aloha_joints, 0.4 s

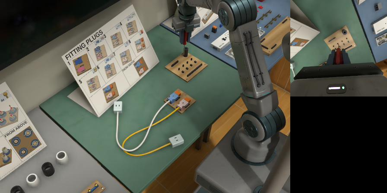R joints 15 28 -12 92 6 61 1, 548 -212 915, -1 0 -100, -49 -87 1, 20. Torso joints 412. Base. Camera -127 784 1932, 44 -48 -76, -75 -66 -2
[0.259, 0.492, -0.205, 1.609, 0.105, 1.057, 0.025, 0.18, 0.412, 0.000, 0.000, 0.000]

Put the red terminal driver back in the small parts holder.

[0.241, 0.603, -0.346, 1.438, 0.210, 1.137, 0.550, 0.13, 0.412, 0.000, 0.000, 0.000]
